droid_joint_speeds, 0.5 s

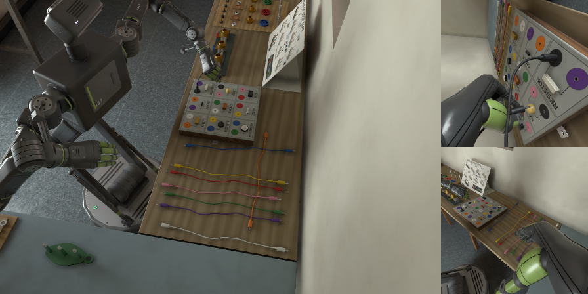R joints 72 74 -25 106 -52 97 -163, 321 -278 378, -31 38 -87, 77 64 1, 96, tips 15 -12 123, 21 106 124, 4 106 125, -13 107 122, -28 104 102. L joints 82 116 -100 125 112 -26 -94, 346 443 106, 60 28 -75, -39 92 3, 3, tips 15 -34 125, 16 -58 126, 7 -45 64, -11 -43 56, -22 -42 51. Torso joints 396. Base. Camera 930 -627 1247, -27 52 -81, 87 49 2

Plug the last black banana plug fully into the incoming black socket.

[0.00, 0.00, 0.00, 0.00, 0.00, 0.00, 0.00, 0.00, 0.000, 0.000, 0.000, 0.000, 0.000, 0.000, 0.000, 0.000, 0.000, 0.000, 0.000, 0.000, 0.000, 0.000, 0.000, 0.22, 0.06, -0.27, -0.10, 0.25, -0.01, -0.52, 1.00, 0.000, 0.000, 0.000, 0.000, 0.000, 0.000, 0.000, 0.000, 0.000, 0.000, 0.000, 0.000, 0.000, 0.000, 0.000, 0.000, 0.000, 0.000, 0.000]
